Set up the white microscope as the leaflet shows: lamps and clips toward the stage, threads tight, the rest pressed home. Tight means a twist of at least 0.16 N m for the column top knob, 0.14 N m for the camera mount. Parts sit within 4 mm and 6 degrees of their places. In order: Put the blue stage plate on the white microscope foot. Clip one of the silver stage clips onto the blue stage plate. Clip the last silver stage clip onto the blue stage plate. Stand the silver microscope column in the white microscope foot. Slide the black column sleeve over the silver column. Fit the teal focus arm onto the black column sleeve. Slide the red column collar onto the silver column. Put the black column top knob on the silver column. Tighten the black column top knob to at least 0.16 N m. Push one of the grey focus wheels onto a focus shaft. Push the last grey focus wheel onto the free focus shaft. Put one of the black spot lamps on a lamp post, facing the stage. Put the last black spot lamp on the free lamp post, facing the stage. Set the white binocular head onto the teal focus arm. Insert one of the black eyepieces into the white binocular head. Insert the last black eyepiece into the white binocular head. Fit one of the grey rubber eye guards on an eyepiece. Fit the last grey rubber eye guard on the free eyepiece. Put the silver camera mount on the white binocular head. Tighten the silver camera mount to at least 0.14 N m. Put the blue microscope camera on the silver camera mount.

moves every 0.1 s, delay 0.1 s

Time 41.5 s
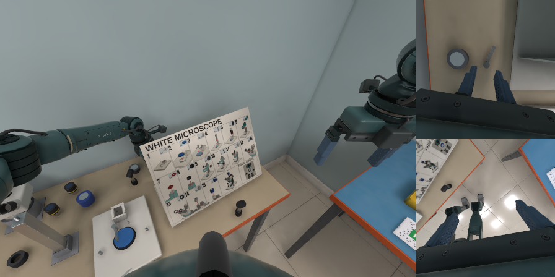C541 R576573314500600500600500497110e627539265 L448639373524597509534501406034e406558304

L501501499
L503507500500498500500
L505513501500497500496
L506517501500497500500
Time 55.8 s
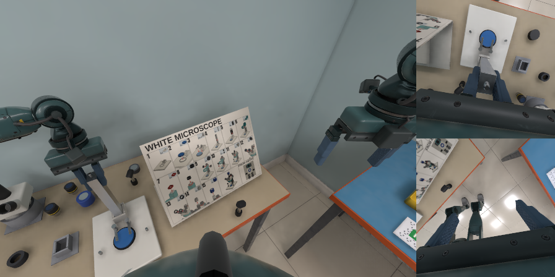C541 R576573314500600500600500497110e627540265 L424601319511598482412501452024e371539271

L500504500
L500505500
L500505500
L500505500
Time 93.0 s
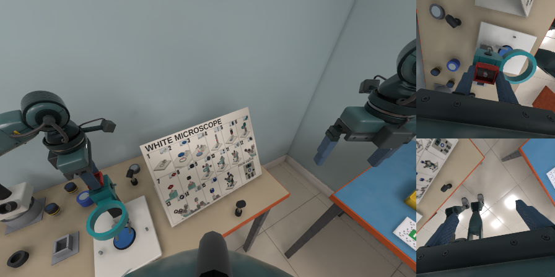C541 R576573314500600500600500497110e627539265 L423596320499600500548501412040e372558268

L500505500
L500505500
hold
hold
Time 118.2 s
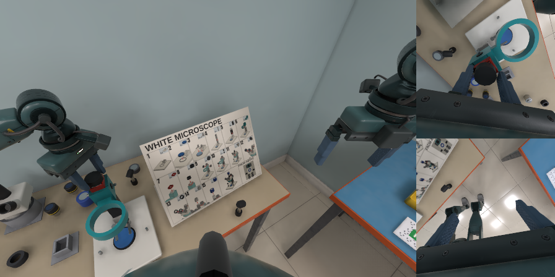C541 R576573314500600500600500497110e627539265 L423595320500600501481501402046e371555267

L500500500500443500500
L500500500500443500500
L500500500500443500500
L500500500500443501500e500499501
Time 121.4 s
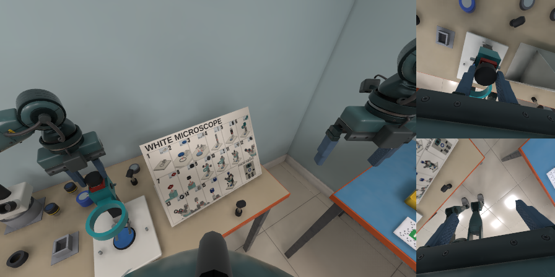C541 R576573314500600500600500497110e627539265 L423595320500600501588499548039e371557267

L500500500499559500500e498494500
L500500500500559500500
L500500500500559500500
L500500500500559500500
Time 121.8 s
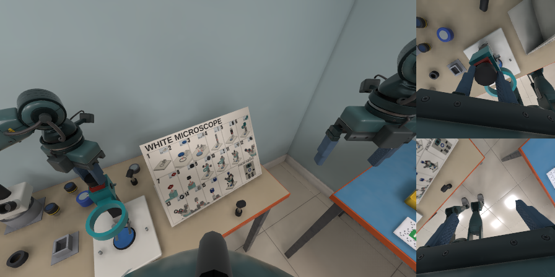C541 R576573314500600500600500497110e627539265 L423595320500600501593500464039e371555267

L500500500500559500500
L500500500500559500500
L499500500500559500500
L499500500500559500500
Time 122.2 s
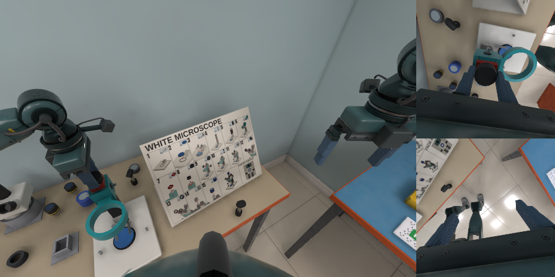C541 R576573314500600500600500497110e627539265 L423595320500600501533501406039e371555267

L500500500500558500500
L500500500500558500500
L499500500499559500500
L499500500499559500500
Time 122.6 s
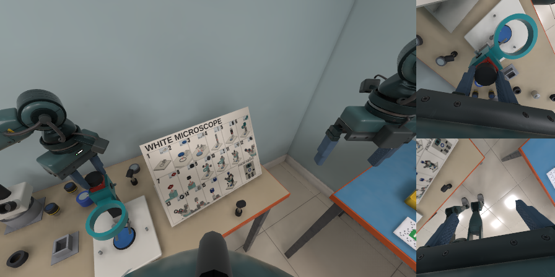C541 R576573314500600500600500497110e627539265 L423595320500600501450501414039e371554267

L499500500500559500500
L500500500500559500500
L500500500500558500500
L500500500500558500500
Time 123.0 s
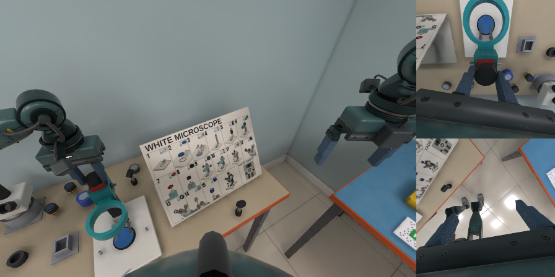C541 R576573314500600500600500497110e627539265 L423595320501600501401501483039e371554267

L500500500500555500515
L500500500500535500507
L500500500500509500500
L500500500500478500500
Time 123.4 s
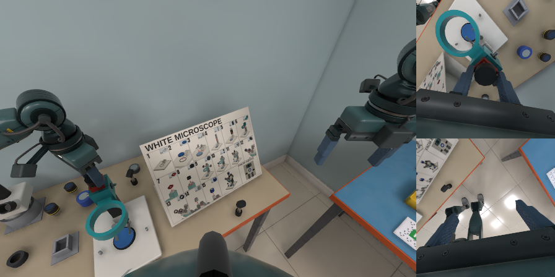C541 R576573314500600500600500497110e627539265 L423595320501600501413500550044e371553267

L500500500500454500500
L500500500500443500500
L500500500500441500500
L500501500500441500500
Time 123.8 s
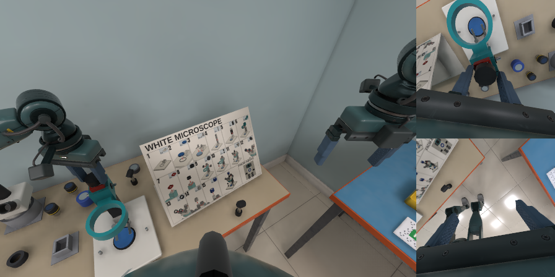C541 R576573314500600500600500497110e627539265 L423595320501600501400501501046e371554267

L500501500500441500500
L500500500500441500500e500497501
L500499500500441500500
L500500500500441500500
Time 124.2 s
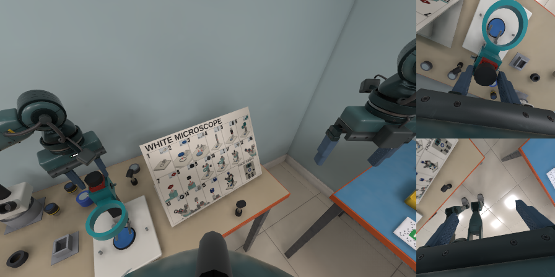C541 R576573314500600500600500497110e627539265 L423595320500600501435501424046e371554267

L500500500500441500500
L500500500500441500500
L500500500500441500500
L500500500500441500500
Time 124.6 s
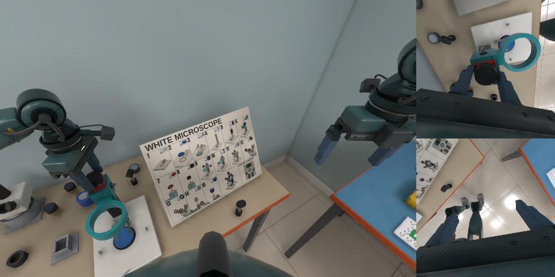C541 R576572314500600500600500497110e627539265 L423595320500600501505501400046e371554267

L500500500500441500500
L500500500500441500500
L500500500500441501500
L500500500500441501500
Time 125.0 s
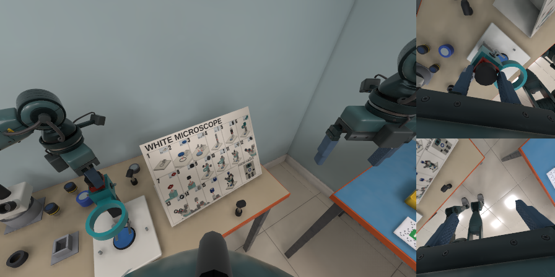C541 R576572314500600500600500497110e627539265 L423595320501600500580500440046e371555267

L500500500501441500500
L500500500501441500500
L500500500500441500500
L500500500500441500500
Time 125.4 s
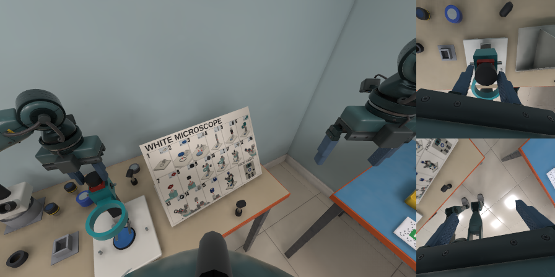C541 R576572314500600500600500497110e627539265 L423595320500600501595499533046e371556267

L500500500500441500500
L500500500500441500500
L500500500500441500500
L500500500500441500500
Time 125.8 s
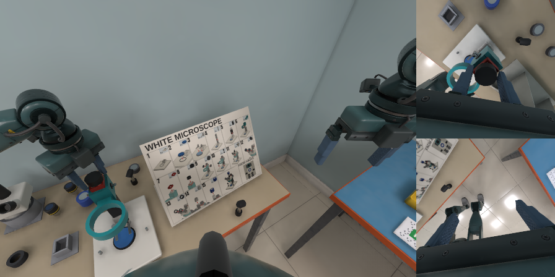C541 R576572314500600500600500497110e627539265 L423595320500600501536499593046e372557267

L500500500500445500500
L500500500500465500500
hold
L500500500500498500500
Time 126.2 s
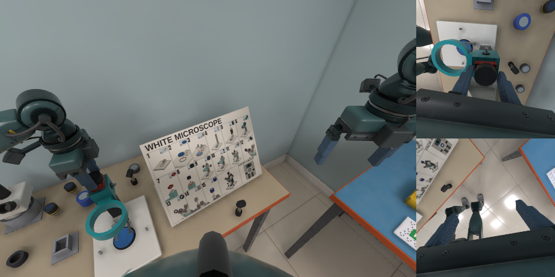C541 R576572314500600500600500497110e627539265 L423595320500600501465499594046e372558267

hold
hold
L500500500500501500489
hold
hold
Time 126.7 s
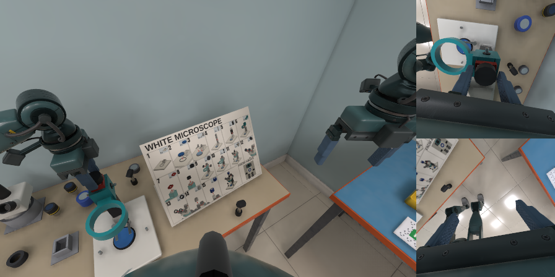C541 R576572314500600500600500497110e627539265 L423595320500600501463499593042e372558267

L500500500500505500500
L500500500500524500500
L500500500500545500494
L500500500500556500500
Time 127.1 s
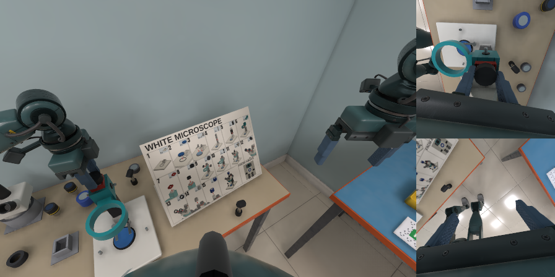C541 R576572314500600500600500497110e627539265 L423595320500600501470499595039e372558267

L500500500500558500500
L500500500499558500500
L500500500499559500500e499494501
L500500500500559500500
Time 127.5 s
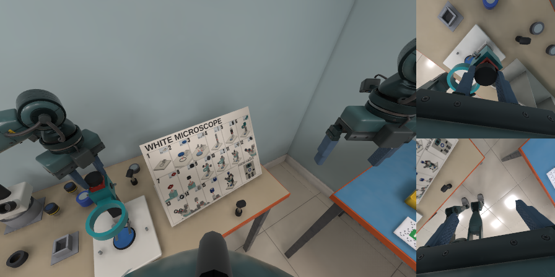C541 R576572314500600500600500497110e627539265 L423595320500600501548499588039e372557267

L500500499500559500500
L500500499500559500500
L500500500500556500500
L500500500500543500500
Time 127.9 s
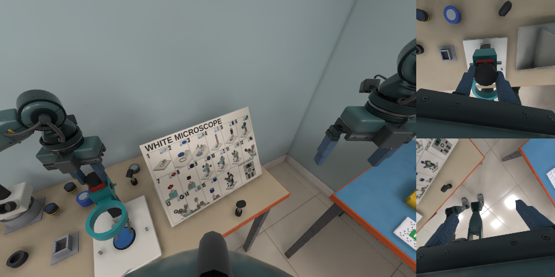C541 R576573314500600500600500497110e627539265 L423595320501600501600499509039e371555267

L500500499500528500500
L500500499500521500500
L500500499500520500500
L500500500500519500500
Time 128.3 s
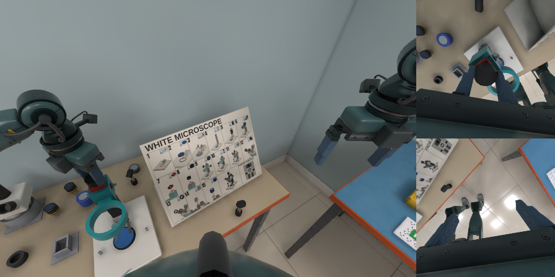C541 R576573314500600500600500497110e627539265 L423595320501600501592500461039e371555267

L500500500500522500500
L499500499500535500500
L499500499500547500500
L499500500500541501500
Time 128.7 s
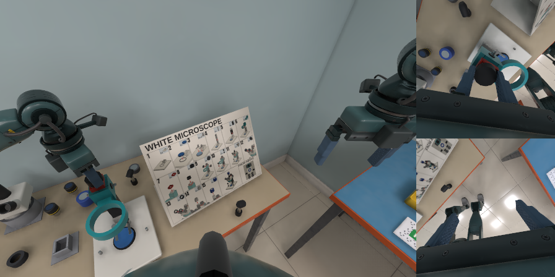C541 R576573314500600500600500497110e627539265 L423595320501600501571500429039e371555267

L499500500500528501500
L499500500500521500500
L499500500500519500500
L499500500500519500500
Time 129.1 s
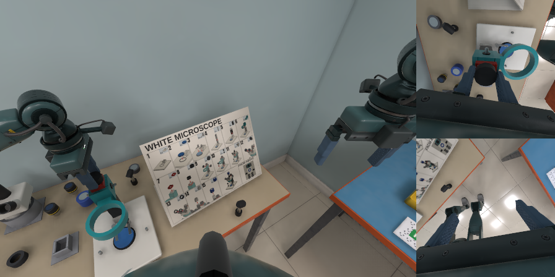C541 R576573314500600500600500497110e627539265 L423595320501600501530501405039e371555267

L499500500500522500500
L499500500500535500500
L499500500500550500500
L499500500500557500500
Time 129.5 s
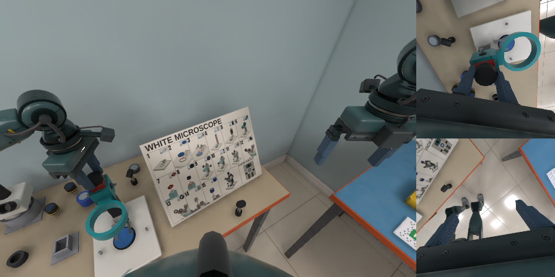C541 R576573314500600500600500497110e627539265 L423595320501600501492501400039e371555267

L499500500500559500500
L499500500500559500500
L499500500500556500500
L500500500500493500500
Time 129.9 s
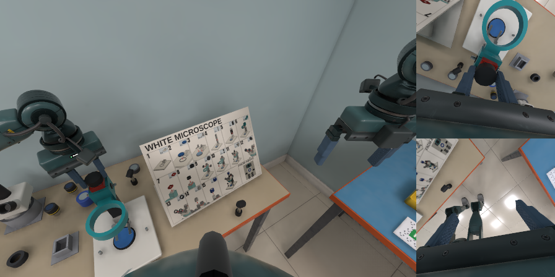C541 R576573314500600500600500497110e627539265 L423595320501600501420501440039e371554267

hold
hold
hold
hold
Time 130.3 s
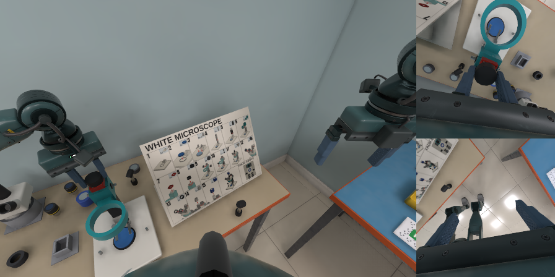C541 R576573314500600500600500497110e627539265 L423595320501600501424501435039e371554267

L500500499500507500500
L500500499500515500500
L500500499500519500500
L500500499500520500500
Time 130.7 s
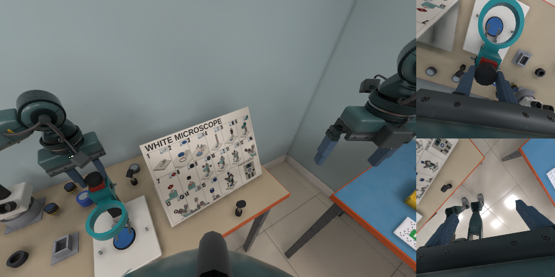C541 R576573314500600500600500497110e627539265 L423595320501600501418501443039e371554267

L500500499500520500500
L500500499500520500500
L500500500500521500492
L500500500500519500500
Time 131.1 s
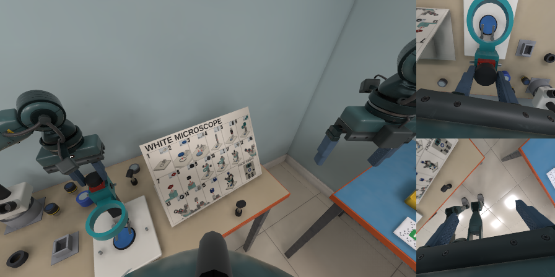C541 R576573314500600500600500497110e627539265 L423595320501600501407501464040e371554267

L500500500500512500500
L500500500500505500500
hold
hold
